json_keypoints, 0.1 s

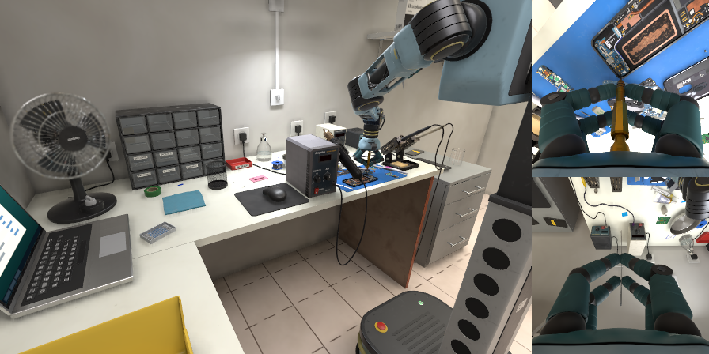R 473 -220 1169, 57 0 -82, 0 100 0, 0, tips 19 -7 130, 19 6 130, -19 9 130, -19 -7 131. L 459 -47 788, -1 0 -100, 59 80 -1, 5, tips 19 11 108, 19 -10 109, -19 -6 107, -19 6 107. Base. Camera -331 857 1214, 82 -42 -39, -46 -89 -2
{"right": {"points": [404.1, -219.9, 1267.5, 472.8, -229.7, 1169.1, 472.7, -209.7, 1169.1], "thumb": [18.5, -7.0, 130.5], "index": [18.6, 6.2, 130.4], "middle": [-18.6, 8.6, 130.5], "ring": [-18.6, -7.1, 130.6]}, "left": {"points": [459.7, -46.7, 907.9, 466.2, -36.8, 787.9, 451.4, -56.9, 788.0], "thumb": [18.6, 10.7, 108.2], "index": [18.6, -10.4, 108.7], "middle": [-18.6, -5.5, 107.5], "ring": [-18.6, 6.2, 107.4]}, "base": [0.0, 0.0, 0.000]}

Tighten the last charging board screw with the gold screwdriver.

{"right": {"points": [404.4, -219.9, 1267.4, 473.1, -229.7, 1169.0, 473.0, -209.7, 1168.9], "thumb": [18.5, -4.6, 129.0], "index": [18.6, 3.1, 129.3], "middle": [-18.6, 4.5, 128.7], "ring": [-18.6, -3.0, 128.8]}, "left": {"points": [448.6, -54.1, 906.2, 457.9, -51.6, 786.1, 438.6, -57.0, 786.2], "thumb": [18.6, 6.1, 105.1], "index": [18.6, -2.3, 103.1], "middle": [-18.6, 0.2, 103.2], "ring": [-18.6, 0.5, 103.2]}}
